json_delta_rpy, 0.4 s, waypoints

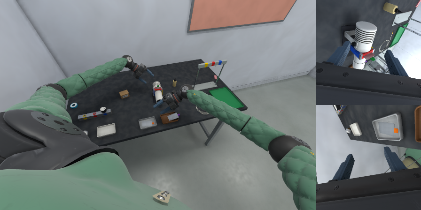R 576 328 150, -61 56 -55, 32 -46 -83, 70. L 793 562 156, 33 -63 -70, 46 -54 71, 80. Camera 130 51 804, 55 35 -76, 54 -84 0

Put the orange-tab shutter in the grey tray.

{"right": {"position": {"x": 1.5, "y": -1.9, "z": 7.4}, "rotation": {"roll": 0.0, "pitch": 0.2, "yaw": 0.1}}, "left": {"position": {"x": 0.1, "y": 0.0, "z": 0.1}}}
